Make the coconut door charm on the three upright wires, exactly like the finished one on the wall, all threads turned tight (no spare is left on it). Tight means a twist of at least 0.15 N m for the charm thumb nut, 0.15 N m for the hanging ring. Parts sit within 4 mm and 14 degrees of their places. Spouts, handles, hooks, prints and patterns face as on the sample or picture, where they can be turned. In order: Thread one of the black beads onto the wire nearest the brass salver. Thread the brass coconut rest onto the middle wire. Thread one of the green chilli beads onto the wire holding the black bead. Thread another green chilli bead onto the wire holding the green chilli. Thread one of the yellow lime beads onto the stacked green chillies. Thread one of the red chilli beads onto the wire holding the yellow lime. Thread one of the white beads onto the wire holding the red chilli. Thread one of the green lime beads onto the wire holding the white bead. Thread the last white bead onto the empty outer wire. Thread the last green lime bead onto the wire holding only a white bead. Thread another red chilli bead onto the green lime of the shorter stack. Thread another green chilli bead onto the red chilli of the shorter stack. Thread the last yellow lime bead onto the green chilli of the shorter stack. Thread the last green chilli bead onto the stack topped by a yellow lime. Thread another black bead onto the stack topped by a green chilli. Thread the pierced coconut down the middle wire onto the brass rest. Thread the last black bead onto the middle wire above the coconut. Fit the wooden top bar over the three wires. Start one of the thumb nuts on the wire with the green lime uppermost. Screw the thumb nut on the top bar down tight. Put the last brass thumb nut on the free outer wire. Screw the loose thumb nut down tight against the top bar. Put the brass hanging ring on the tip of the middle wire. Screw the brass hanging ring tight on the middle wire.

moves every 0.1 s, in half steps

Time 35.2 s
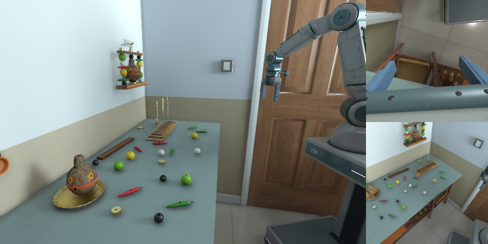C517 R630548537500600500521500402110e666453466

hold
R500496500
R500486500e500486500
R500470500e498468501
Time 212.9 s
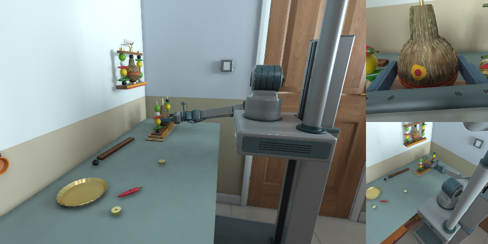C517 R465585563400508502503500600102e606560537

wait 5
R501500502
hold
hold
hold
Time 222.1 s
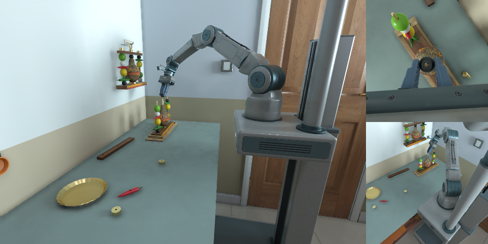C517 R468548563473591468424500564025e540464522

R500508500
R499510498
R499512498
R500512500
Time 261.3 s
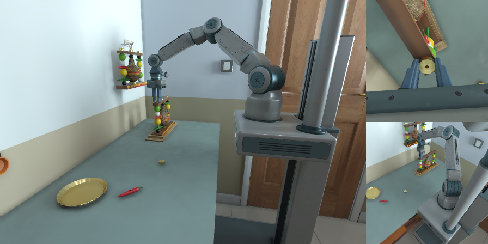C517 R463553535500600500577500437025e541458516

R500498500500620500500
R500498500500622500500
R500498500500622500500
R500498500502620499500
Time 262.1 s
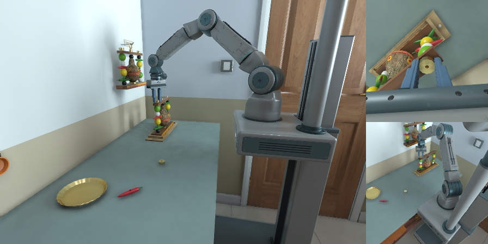C517 R463553535500600500421500439025e534452503

R500498500500620500500
R500498500500620500500
R500498500500622500500e482496474
R500498500500622500500
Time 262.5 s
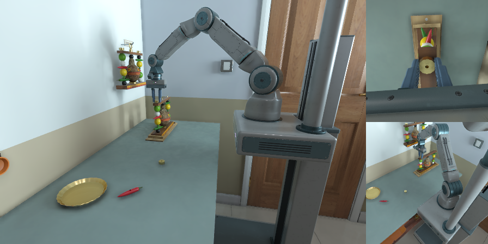C517 R463553535500600499403500523025e530451497

R500498500500620500500
R500498500500620500500
R500498500499620498500
R500498500499622498500
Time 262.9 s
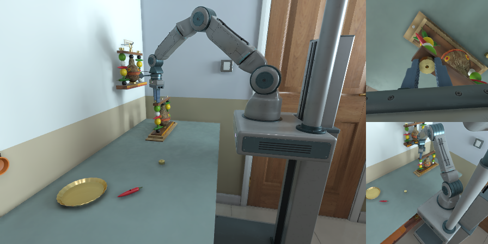C517 R463553535500600499447501585025e525451490

R502498499500622500500e484504474
R502500499500620500500
R502498499499612498500
R500498500499572498500
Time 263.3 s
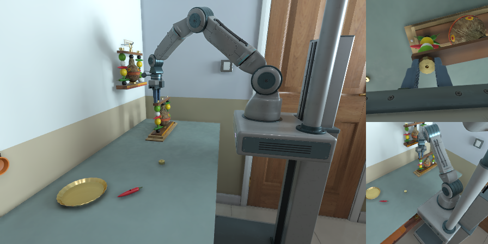C517 R463553535500600500538500592025e521452484

hold
R500498500500504500500
hold
R500498500500500500511
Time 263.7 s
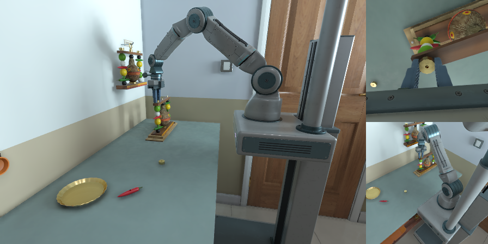C517 R463553535500600500543500590025e521452483

hold
hold
hold
R500500500500492500500
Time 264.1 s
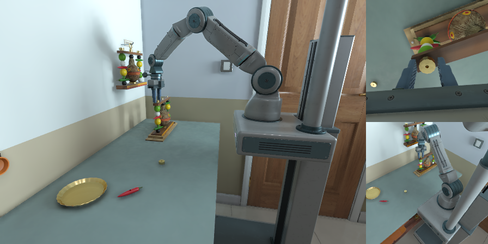C517 R463553535500600500542500591036e521452483

R502500499500450500500
R502500499500404500500
R500500500500384500500
R500500500500380500500e521496535
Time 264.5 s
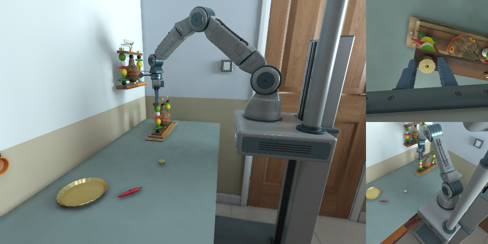C517 R463553535500600500475500597036e523451487

R500500500500378500500
R501500502500378500500
R500500500500380500500
R500500500500380500500
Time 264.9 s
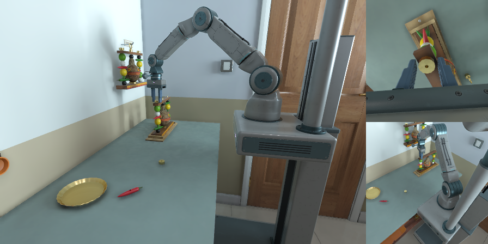C517 R463553535501600500414501551036e528451494

R500500500500378500500
R500500500500378500500e521504535
R500500500500380500500
R500500500500380500500
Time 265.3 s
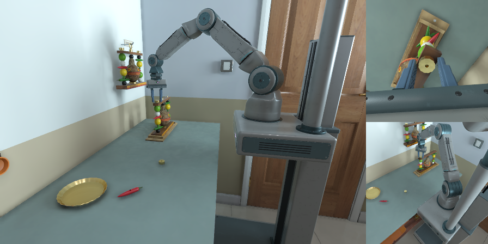C517 R463553535500600500407500464036e532451500

R500500500499380498500
R500500500499380498500
R500500500500380500500
R502500499500378500500e521510535
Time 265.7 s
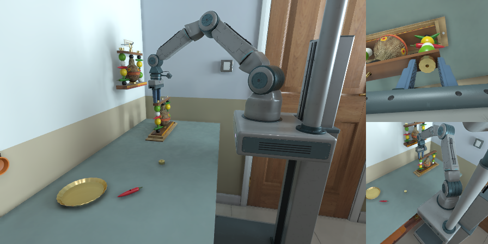C517 R463553535500600500469500405036e536453506

R500500500500378500500
R500500500500380500500
R500500500500380500500
R500500500500380500500
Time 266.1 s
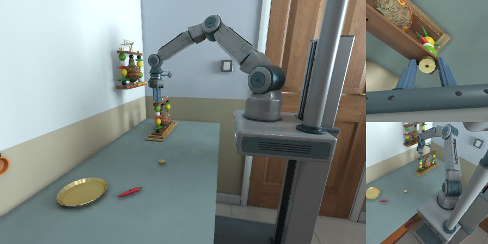C517 R463553535500600500565500424036e540456513

R500500500500380500500
R500500500500378500500e517522535
R499502498500378500500
R500500500500380500500
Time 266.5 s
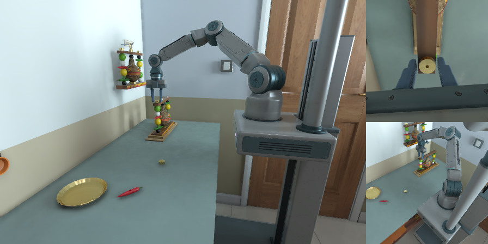C517 R463553535500600500600500492036e543460520

R500500500500380500500
R500500500500380500500
R500500500500378500500e513530530
R500500500500386500500
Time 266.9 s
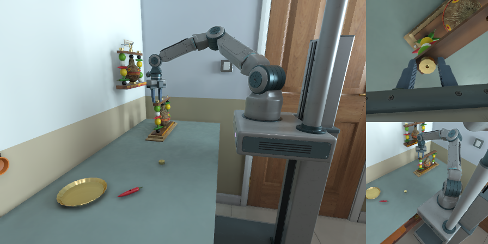C517 R463553535500600500560500580036e546465526

R500500500500430500500
R500500500500474500500
hold
hold
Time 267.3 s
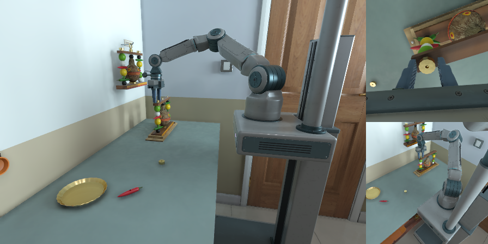C517 R463553535500600500542500591036e547467528

R502500499500502500464
hold
hold
R500500500
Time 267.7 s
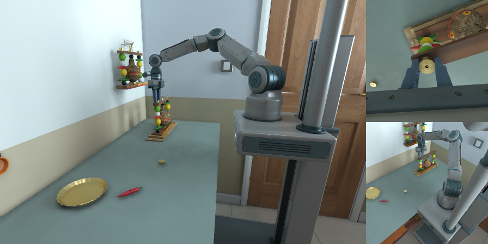C517 R463553535500600500543500590025e547467528

R500500500500508500500
R500500500500550500500
R500500500500594500500
R500500500500616500500e489478478
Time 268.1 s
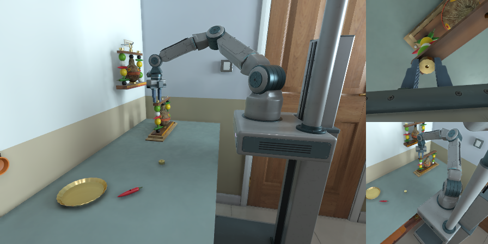C517 R463553535500600500579500562025e546465525

R500500500500620500500
R500500500500622500500
R500500500500622500500
R500500500500620500500
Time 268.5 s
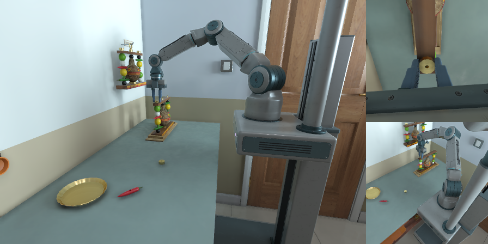C517 R463553535500600500597500477025e543460520

R500500500500620500500e486482473
R500500500500622500500
R500500500500622500500
R498500501500620500500
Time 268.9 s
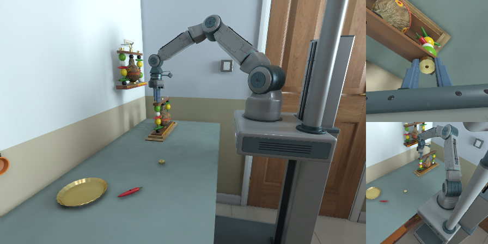C517 R463553535500600500552500415025e540455513

R498500501500620500500
R498500501500622500500e483490472
R500500500500622500500
R500500500500620500500
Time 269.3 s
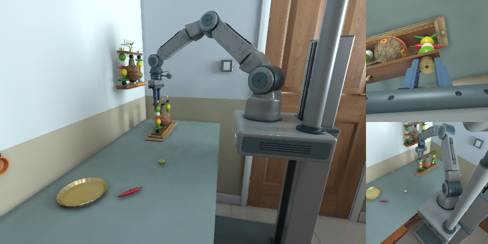C517 R463553535500600500456500410025e536453507

R500500500500620500500
R498500501500622500500
R498500501500622500500
R500500500500620500500e482496476
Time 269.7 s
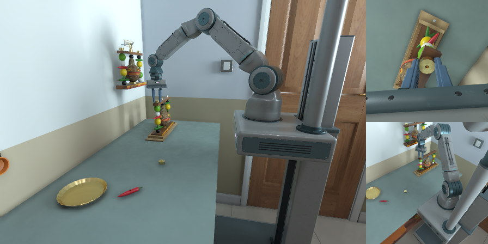C517 R463553535500600500405500468025e531451499

R500500500500620500500
R500500500500622500500
R500500500500622500500
R500500500500620500500
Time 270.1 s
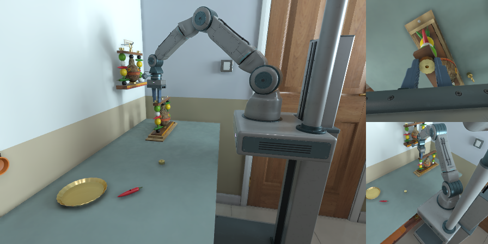C517 R463553535500600500423500563025e527451493

R501500502500620500500
R500500500500620500500e484504475
R500500500500622500500
R500500500500622500500
